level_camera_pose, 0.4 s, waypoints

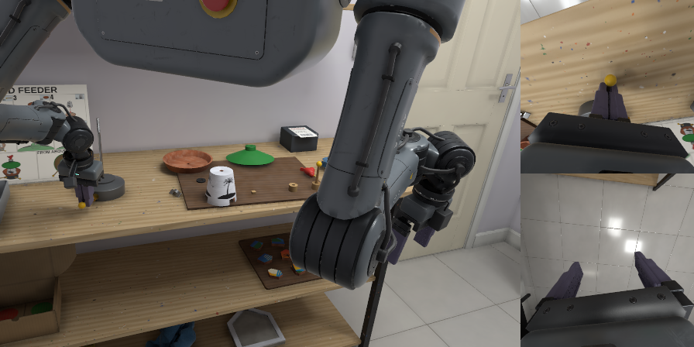R 322 441 685, -8 99 14, 79 -2 61, 94. L -429 537 972, -7 97 25, -100 -8 5, 7. Base. Camera 576, 3 40 91, 100 -7 0
R580610421492599514579498561094 L393634493493597525400492505007 B500500500

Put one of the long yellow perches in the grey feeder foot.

R580610422492599514579498561094 L393634495493596526400492505000
